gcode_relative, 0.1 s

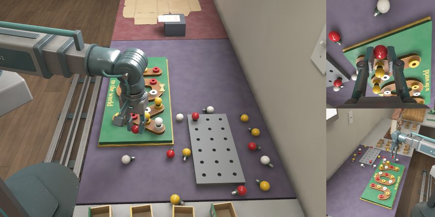R 298 -463 853, 1 4 -100, -42 91 3, 24. Base. Camera -62 -899 1457, 54 49 -69, 67 -74 0

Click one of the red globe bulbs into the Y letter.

G91 G1 X10.0 Y12.3 Z1.5 A-3.4 B3.5 C-1.9 S0.5
